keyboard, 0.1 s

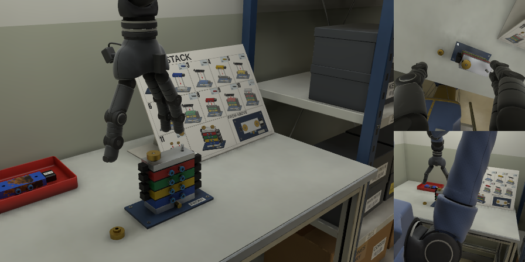R -97 251 638, -1 100 0, 57 0 82, 146, tips 0 -86 179, 15 80 182, -15 85 180. Base. Camera 427, 0 36 93, 100 0 0

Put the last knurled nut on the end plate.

> z6 thumb 0 2 0
